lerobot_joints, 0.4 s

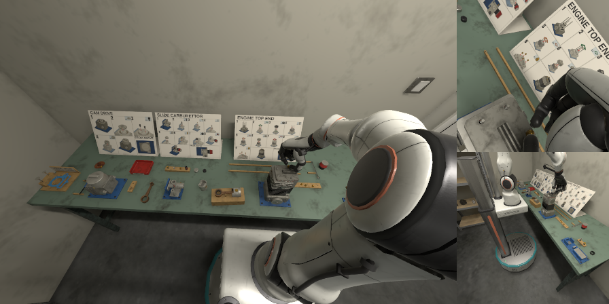R joints 26 -3 128 15 51 -86, 456 -109 1031, -19 -10 -98, 86 46 -22, 3, tips 24 49 155, 26 85 156, 9 61 105, -14 57 94, -31 56 85. Torso joints 571. Base. Head 3 49. Camera 18 160 1634, 65 3 -76, 5 -100 0
{"j1.pos": 25.7, "j2.pos": -3.4, "j3.pos": 128.1, "j4.pos": 15.3, "j5.pos": 51.4, "j6.pos": -86.0, "grip.pos": 2, "thumb_x.pos": 24.4, "thumb_y.pos": 48.9, "thumb_z.pos": 154.6, "index_x.pos": 25.7, "index_y.pos": 84.7, "index_z.pos": 156.2, "middle_x.pos": 9.4, "middle_y.pos": 61.5, "middle_z.pos": 105.1, "ring_x.pos": -13.6, "ring_y.pos": 57.0, "ring_z.pos": 93.5, "little_x.pos": -30.7, "little_y.pos": 55.5, "little_z.pos": 84.6, "t1.pos": 571.0, "forward.pos": 0.0, "left.pos": 0.0, "turn_left.pos": 0.0, "pan.pos": 3.0, "tilt.pos": 49.4}

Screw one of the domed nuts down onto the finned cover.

{"j1.pos": 25.7, "j2.pos": -3.4, "j3.pos": 128.3, "j4.pos": 15.3, "j5.pos": 51.2, "j6.pos": -85.7, "grip.pos": 0, "thumb_x.pos": 24.4, "thumb_y.pos": 53.9, "thumb_z.pos": 154.6, "index_x.pos": 25.8, "index_y.pos": 78.4, "index_z.pos": 156.7, "middle_x.pos": 9.0, "middle_y.pos": 61.9, "middle_z.pos": 105.1, "ring_x.pos": -14.2, "ring_y.pos": 57.1, "ring_z.pos": 93.6, "little_x.pos": -29.4, "little_y.pos": 55.6, "little_z.pos": 83.7, "t1.pos": 570.8, "forward.pos": -0.1, "left.pos": -0.1, "turn_left.pos": 0.0, "pan.pos": 3.0, "tilt.pos": 49.4}
